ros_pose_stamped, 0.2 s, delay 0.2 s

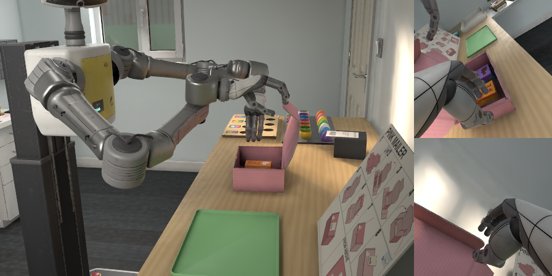R 713 -89 1097, 71 17 -68, 68 4 73, 36, tips 14 25 134, 25 78 135, 6 77 135, -11 77 131. L 618 100 951, -4 -2 -100, -14 99 -2, 35, tips 14 -25 134, 25 -76 135, 7 -76 135, -11 -77 131. Base. Camera 755 -1296 1347, -20 94 -28, 98 20 -3
right_pose: {position: {x: 0.7131, y: -0.0887, z: 1.0973}, orientation: {x: 0.611, y: 0.683, z: 0.330, w: 0.228}}
right_gripper: {position: 0.0364}
right_thumb: {thumb_x: 0.0144, thumb_y: 0.0248, thumb_z: 0.1339}
right_index: {index_x: 0.0245, index_y: 0.0780, index_z: 0.1350}
right_middle: {middle_x: 0.0061, middle_y: 0.0768, middle_z: 0.1350}
right_ring: {ring_x: -0.0110, ring_y: 0.0771, ring_z: 0.1311}
left_pose: {position: {x: 0.6177, y: 0.1000, z: 0.9509}, orientation: {x: 0.072, y: -0.997, z: 0.010, w: 0.021}}
left_gripper: {position: 0.0352}
left_thumb: {thumb_x: 0.0143, thumb_y: -0.0246, thumb_z: 0.1342}
left_index: {index_x: 0.0252, index_y: -0.0760, index_z: 0.1352}
left_middle: {middle_x: 0.0069, middle_y: -0.0761, middle_z: 0.1352}
left_ring: {ring_x: -0.0108, ring_y: -0.0772, ring_z: 0.1315}
base: {forward: 0.0000, left: 0.0000, turn_left: 0.000}

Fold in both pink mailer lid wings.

right_pose: {position: {x: 0.7230, y: -0.1533, z: 1.0960}, orientation: {x: 0.671, y: 0.700, z: 0.242, w: -0.034}}
right_gripper: {position: 0.0354}
right_thumb: {thumb_x: 0.0141, thumb_y: 0.0254, thumb_z: 0.1338}
right_index: {index_x: 0.0245, index_y: 0.0770, index_z: 0.1351}
right_middle: {middle_x: 0.0061, middle_y: 0.0773, middle_z: 0.1356}
right_ring: {ring_x: -0.0110, ring_y: 0.0772, ring_z: 0.1311}
left_pose: {position: {x: 0.6401, y: 0.1334, z: 0.9971}, orientation: {x: 0.320, y: -0.934, z: 0.056, w: 0.148}}
left_gripper: {position: 0.0354}
left_thumb: {thumb_x: 0.0146, thumb_y: -0.0244, thumb_z: 0.1342}
left_index: {index_x: 0.0252, index_y: -0.0761, index_z: 0.1352}
